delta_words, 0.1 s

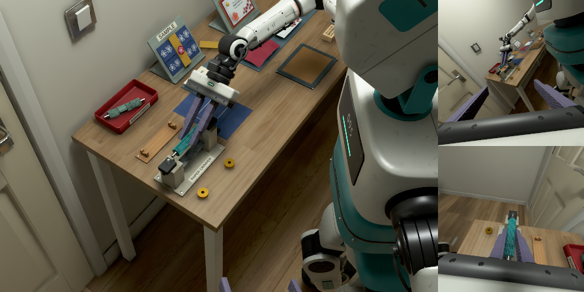R -81 1022 815, -45 63 -64, -81 1 58, 23. L 74 897 364, -21 37 90, 95 30 10, 128. Base. Camera 1956, 0 79 61, 100 0 0

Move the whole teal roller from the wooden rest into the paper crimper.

R down 6 close 23 L right 0 B500500500
